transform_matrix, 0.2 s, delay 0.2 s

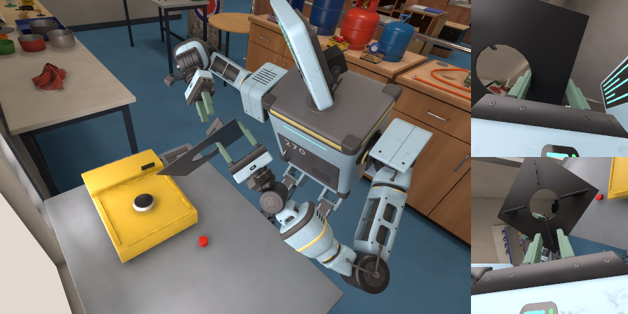R 417 -203 363, 37 84 -40, 11 -47 -88, 30. L 442 -85 372, 9 -79 60, -79 31 53, 64. Base. Camera 860 307 792, -57 -49 -66, -70 71 8
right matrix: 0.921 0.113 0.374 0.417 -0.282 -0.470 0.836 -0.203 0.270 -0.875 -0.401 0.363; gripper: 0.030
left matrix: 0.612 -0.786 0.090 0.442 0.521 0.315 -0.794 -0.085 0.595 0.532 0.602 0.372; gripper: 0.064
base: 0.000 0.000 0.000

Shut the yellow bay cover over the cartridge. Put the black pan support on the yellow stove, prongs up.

right matrix: 0.923 0.114 0.368 0.421 -0.278 -0.465 0.840 -0.188 0.267 -0.878 -0.398 0.358
left matrix: 0.610 -0.788 0.087 0.442 0.520 0.315 -0.794 -0.085 0.598 0.529 0.602 0.373; gripper: 0.055
